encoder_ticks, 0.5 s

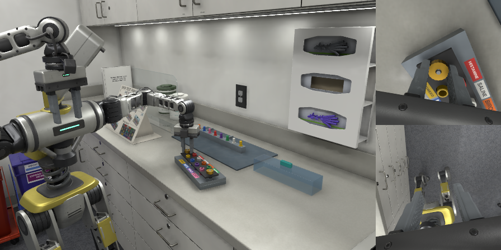R joints 151 27 -114 84 141 -105 52, 369 -135 406, 0 0 -100, 0 -100 0, 47. L joints 94 114 -97 120 87 -89 117, 237 489 63, 0 0 -100, 94 34 0, 27. Torso joints 447. Base. Camera 1080 -510 610, -61 73 -31, 77 63 -4
3768,2358,752,3000,3656,855,2635,47,3122,3340,946,3414,3040,1039,3376,27,447,0,0,2048

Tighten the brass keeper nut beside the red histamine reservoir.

3767,2358,751,3001,3656,856,2635,47,3118,3342,947,3415,3040,1043,2943,0,448,0,0,2048
